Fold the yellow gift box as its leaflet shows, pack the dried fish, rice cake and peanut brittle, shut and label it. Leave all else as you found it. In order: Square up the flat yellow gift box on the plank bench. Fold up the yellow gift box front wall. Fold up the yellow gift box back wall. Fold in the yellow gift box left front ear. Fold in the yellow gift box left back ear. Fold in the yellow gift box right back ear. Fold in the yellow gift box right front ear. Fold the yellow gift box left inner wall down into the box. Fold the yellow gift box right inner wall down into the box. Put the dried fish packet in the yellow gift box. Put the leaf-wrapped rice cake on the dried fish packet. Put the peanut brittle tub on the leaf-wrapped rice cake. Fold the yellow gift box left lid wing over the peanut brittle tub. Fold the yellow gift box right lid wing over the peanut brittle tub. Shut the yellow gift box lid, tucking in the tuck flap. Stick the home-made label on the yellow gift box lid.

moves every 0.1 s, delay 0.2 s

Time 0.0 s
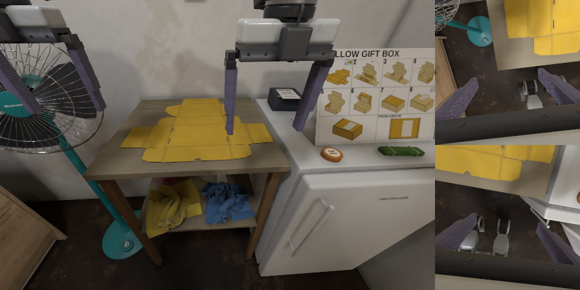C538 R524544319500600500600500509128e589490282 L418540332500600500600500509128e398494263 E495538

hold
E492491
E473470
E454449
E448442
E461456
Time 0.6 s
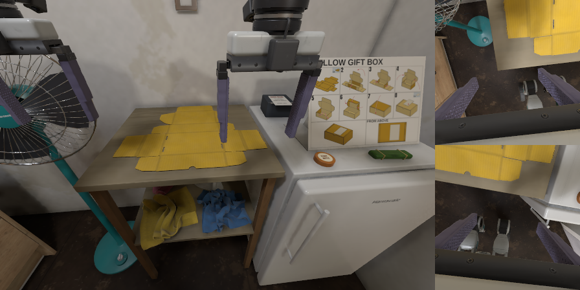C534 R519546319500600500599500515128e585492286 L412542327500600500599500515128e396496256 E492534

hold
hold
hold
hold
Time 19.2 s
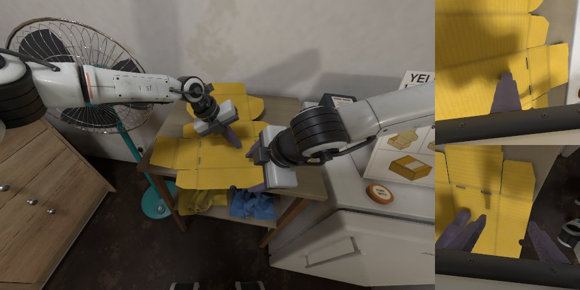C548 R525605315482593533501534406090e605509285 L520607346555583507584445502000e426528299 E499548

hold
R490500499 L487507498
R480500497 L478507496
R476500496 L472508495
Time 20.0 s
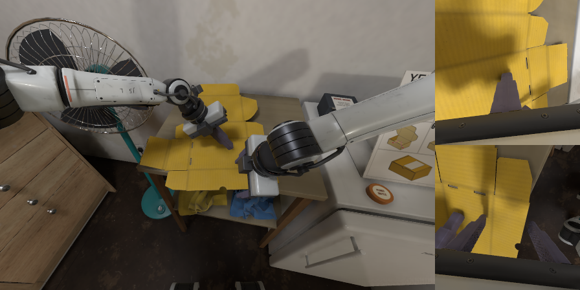C548 R516608313482593533501534406090e595511292 L512607345556583507583444501000e417528297 E499548

R495500500
hold
hold
R502500506500499500500
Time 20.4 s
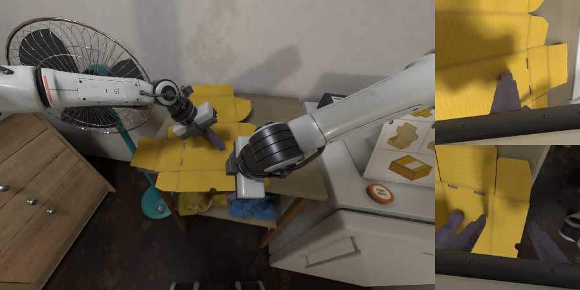C548 R510608312482593533501534406090e589510294 L506607344556583507583444501000e412527295 E499548

R504500511
R504500512
R504500511500499500500
R503496509
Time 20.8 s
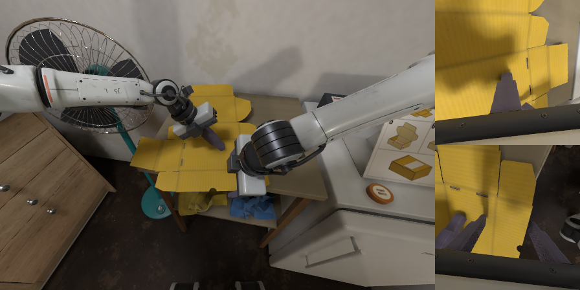C548 R511608314482593533502534406090e590511294 L506607344556583507583444501000e412527295 E499548

R502491508 L497508498
R500483509
R500476511e502485493
R499473515
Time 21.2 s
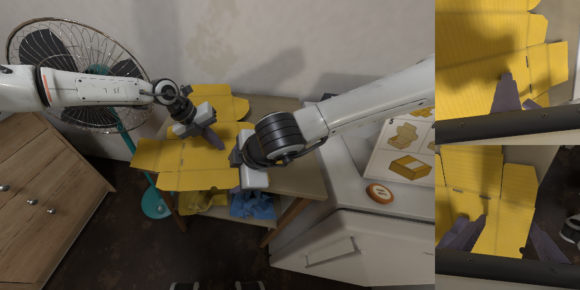C548 R512607317481593532503533406091e592510293 L505607344555583508583444501000e412526295 E499548

R499475519
R499478523
R500481525
R501487528
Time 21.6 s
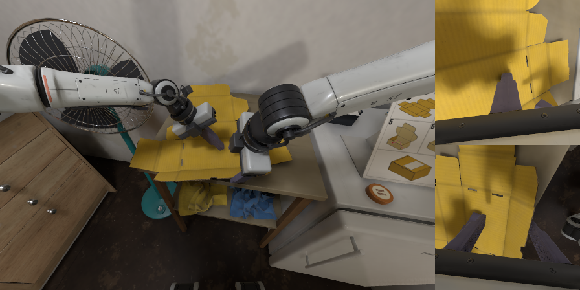C548 R512597321482593532503533406091e593505290 L505607345555583508583445501000e412527295 E499548

R502492530
R502499530
R502506530
R501513527e492508507
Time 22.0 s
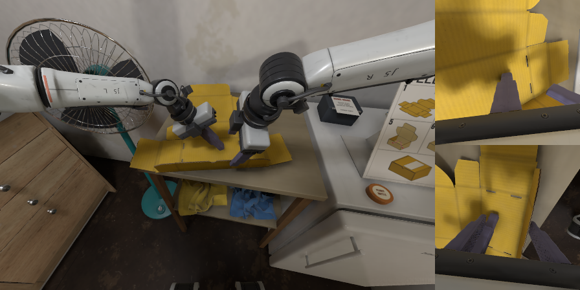C548 R512591331481593532503533406090e594505290 L505607345555583508583445501000e412527295 E499548

R501516524
R500512515
hold
R501503503
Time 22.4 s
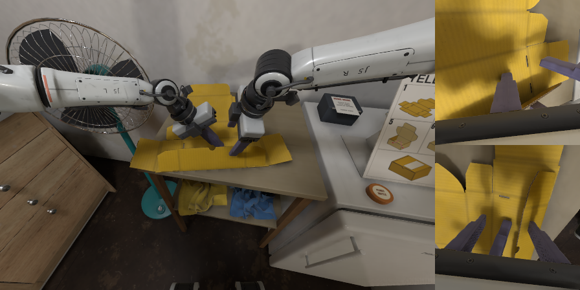C548 R512595342481593532503533406090e591509293 L505607345555583508583445501000e412526295 E499548

R501502501501500500470
R501496489
R502490476
R501490468
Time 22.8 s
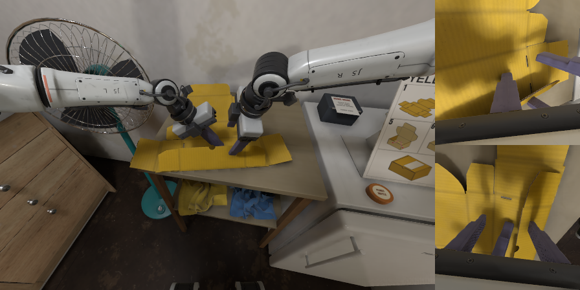C548 R512595343481593532503533406090e591509293 L505607345555583508583445501000e412527295 E499548

R500495465
R499502465e502490494
R500503468500500500506
R507486482497501503500
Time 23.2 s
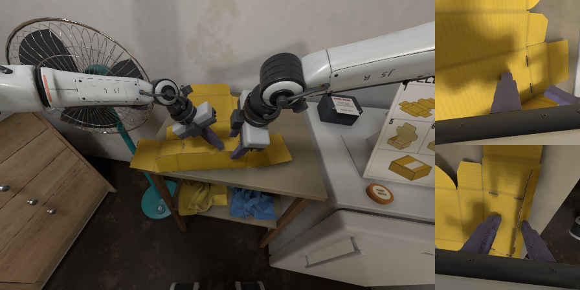C548 R513592330481592533503534406060e594505290 L505607344555583508583445501000e412526295 E499548

R515469501494503506518
R521472524490505510500
R524485542487506514525
R525492551486506516500
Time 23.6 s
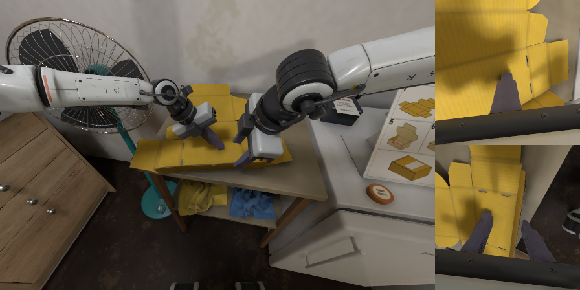C548 R516586323478593530499531405066e601503284 L505607344555583508583445501000e412527295 E499548

R525493552486506516513
R525492551487506516500
R524494550487507516517
R519509544487507516500
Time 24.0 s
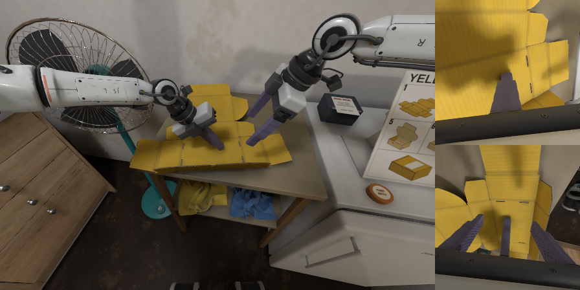C548 R526581342459590514486509401104e610515283 L505607344555583507583445501000e412526295 E499548

R512527535487507516507
R506545522490506512500
R501553510494505508500e491533508
R500537503497503504500e496518503
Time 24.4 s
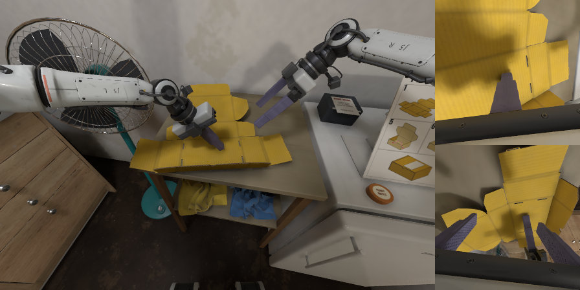C548 R534584361439579500478483404128e604528291 L505607344555583507583445501000e412526295 E499548

R501514501e500505499
hold
hold
R493506503501499502500
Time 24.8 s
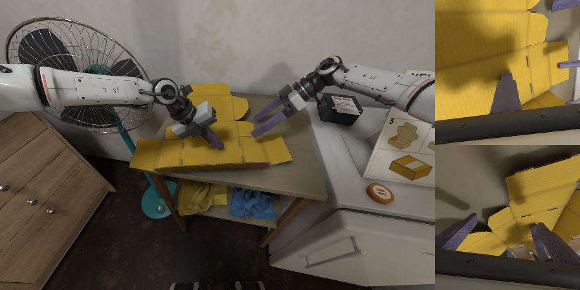C548 R534599363433574498475475406128e601537293 L505607344555583507583445501000e412526295 E499548

R484509505502498506500
R477507503503500511500
R474501501503503515500
R474499499503504516500
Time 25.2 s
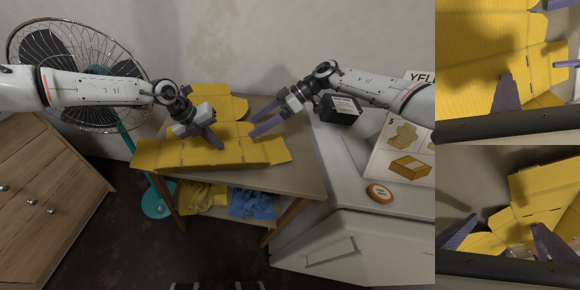C548 R531601364430571498478475406128e599540294 L505607344555583507583445501000e412526295 E499548

R474498497503503515500
R481495491502500510500
R487491484501495505474
R495489485500491503500
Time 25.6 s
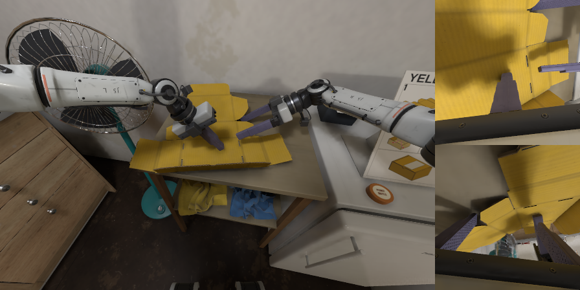C548 R520601363416554505479475406128e602548291 L505607344555583507583445501000e412526295 E499548

R499489489500489503460
R499491494500489505460
R497497495501490506460
R495503498506492506461
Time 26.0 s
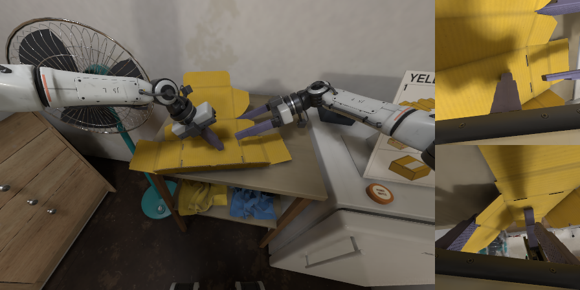C548 R518596358413549497489475404105e602549291 L505607344555583507584445501000e412526295 E499548

R492508498511493505460
R487509501509495504500
R484507503506496502486
R488504501509498501500
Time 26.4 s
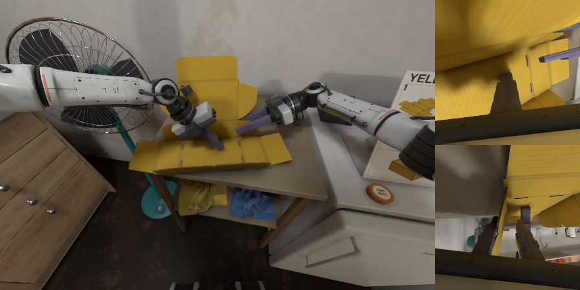C548 R516596358410542490503484401028e597553293 L504607344555583507584445501000e412526295 E499548

R494502497512499501486
R500501496509499501500
L498504498
L486486493498500500500
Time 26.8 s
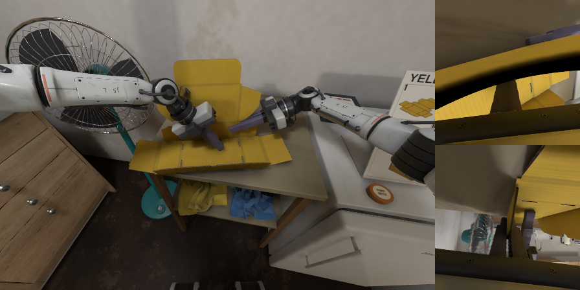C548 R512598358409540493507497400003e596555293 L504607344555583507584445501000e412526295 E499548

R500502501500501500500 L471466488497498499510
L461456487494492496500
L455461485488487494521e456488469
L451466485484484492500e456494465
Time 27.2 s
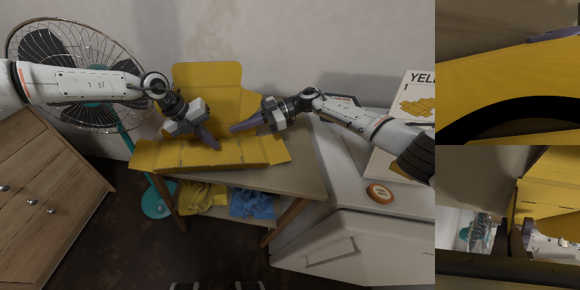C548 R512598357409540493507500400002e597555292 L498600341555583506583445504000e405523291 E499548

L449469485483482491532e458499462
L448475484480478489500e460505459
L449483484476475487525e463510457
L454495486474472485500
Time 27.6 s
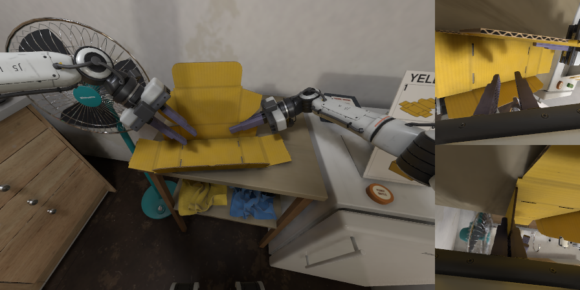C548 R512598357409540493507500400002e597555292 L478585335563577504572439534040e386520276 E499548

L460506489472470485529
L463513490472470485500
L464514492473470485529
L464516492473470485500
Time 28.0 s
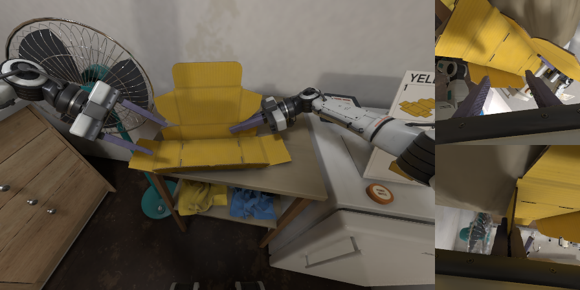C548 R512598357409540494507500400002e597555292 L458582328577564507535449579087e372526258 E499548

L467519493474471485517
L483529495479476488500
L499537497484483492500
L505526499492491496500
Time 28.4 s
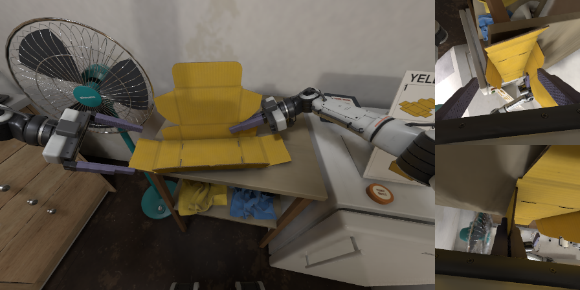C548 R512598357409540494507500400002e597555292 L443589325584550521486484598128e366534242 E499548

L502510500
L500501500500500500500
hold
L502500501
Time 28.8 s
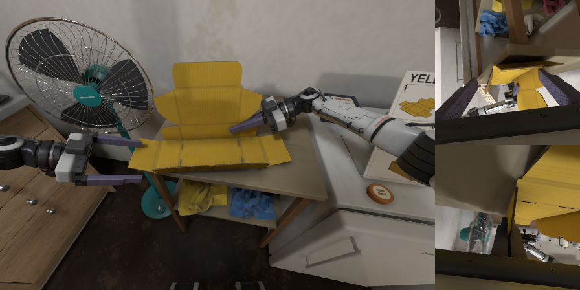C548 R512598357409540494507500400002e597555292 L443599324584547528469500595128e365537240 E499548

L512500502
L523500503e503496513
Re500499500 L526500506e505495518
L521501511
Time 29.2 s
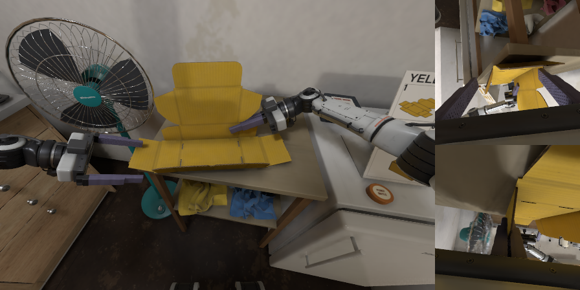C548 R512598357409540494507500400002e597555292 L445599324584547527469500595128e366536241 E499548

L511500520
L503500527
L501500529
L503500527500501500500
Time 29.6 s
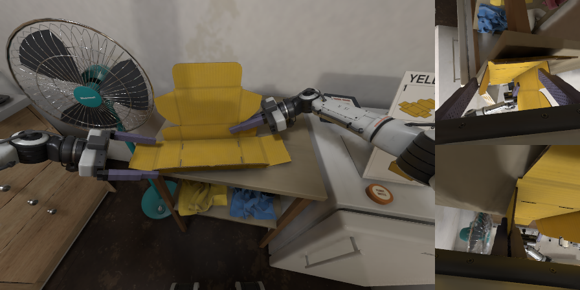C548 R512598357409540494507500400002e597555292 L453600329584547527469500595128e368535250 E499548

L507500518500507500500
L511500509500512500478
L513500503501515500500
L514500498501514500464e516500525
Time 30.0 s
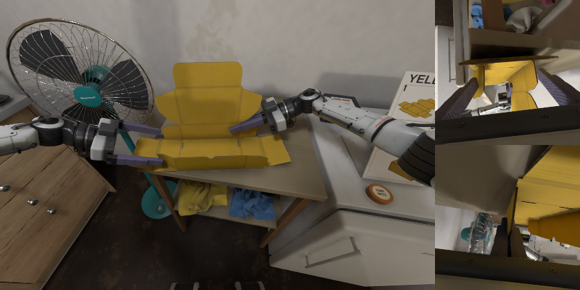C548 R512598358409540495506500400002e598555292 L455599340586547522474501597128e373536261 E499548

L515501488500509501500
L516500480500502501460
L515500483500500500490
L513500494500500500490
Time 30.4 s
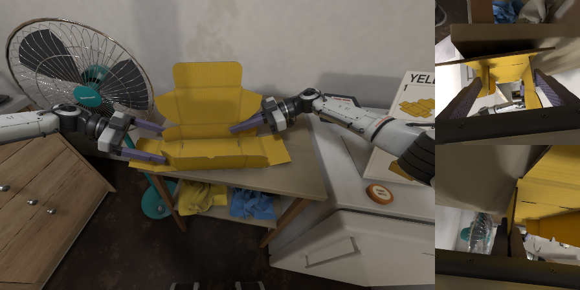C548 R512598357409540494507500400002e598555292 L460599338588547506494500600101e379536270 E499548

L513501500500500500488
L514500502500500500495
L515500503
L515500503500500499528
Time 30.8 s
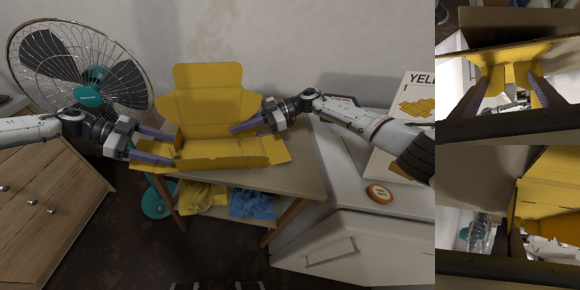C548 R512598357409540493507500400002e597555292 L466599334588547506494500600080e378536269 E499548

L515500503
L515500504500499500536
L515500503
L512500502
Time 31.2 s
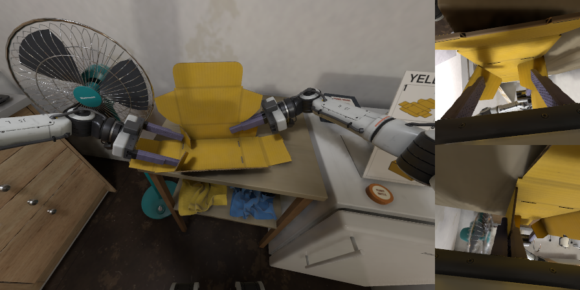C548 R512598358409540494507500400002e597555292 L472599335588547506494500600099e380536271 E499548

Re501501500 L511500501e505497506
L508500500
L505500500
hold
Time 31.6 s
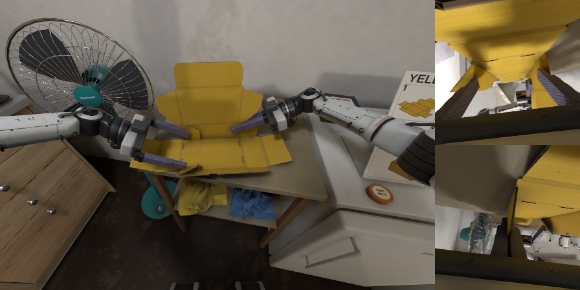C548 R512598358409540494507500400002e597555292 L477599336588547506493500600125e382535274 E499548

hold
L499501501500500500490
L493501501500500500490
L486501501500500500490
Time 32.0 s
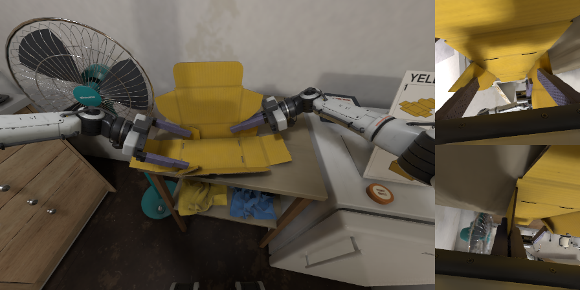C548 R512598358409540494507500400002e598555292 L478599335588547506493500600125e382535274 E499548

L480501499
L477501498
L477501497
L478498498502502502460
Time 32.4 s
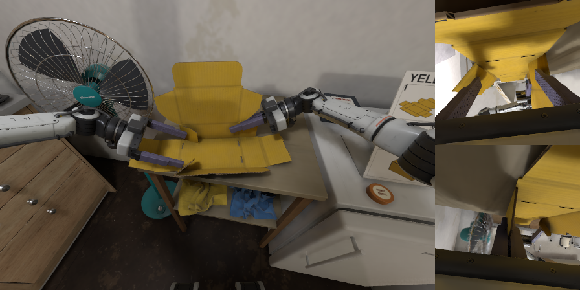C548 R512598358409540494506500400002e598555292 L473599335588547506494500600115e380535272 E499548

L480485503508511509460
L481473509514521516460
L486471510517525520500e520467521
L490476509518526521460e523466520
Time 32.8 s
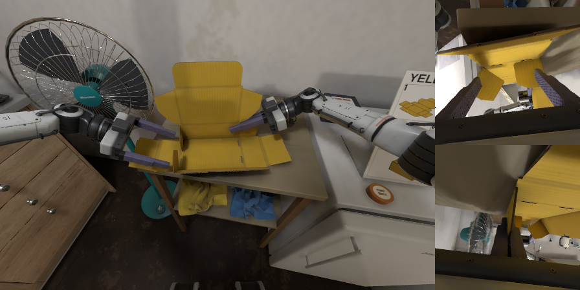C548 R512598358409540494506500400002e598555292 L463597335586551503500495600115e378533269 E499548

L497483507518526521460e525469519
L504490505517526520463e526473517
L507495504517525520500
L508497504518525520481
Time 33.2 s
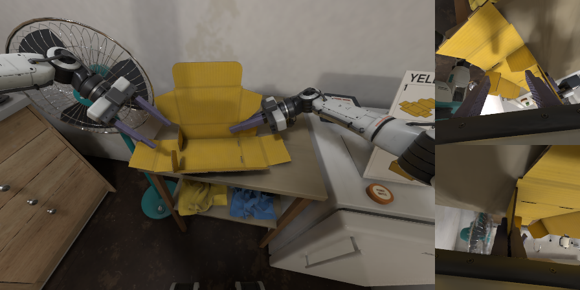C548 R512598358409540494506500400002e598555292 L459586339565576490542476588075e387520277 E499548

L509499505518526520500
L510500505518526520497
L510502505518525520500e527476506
L510505506518525520500e527477504
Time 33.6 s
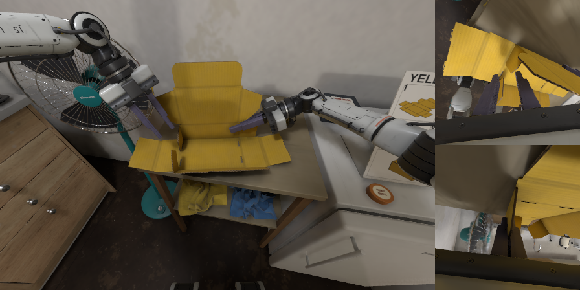C548 R512598358409540494506500400002e598555292 L462584340535594493578475557035e398509283 E499548

L510512507517524519500e527483505
L509519507514521516495e525489506
L506528506508512509500e516504510
L503535506503504503493e504521513
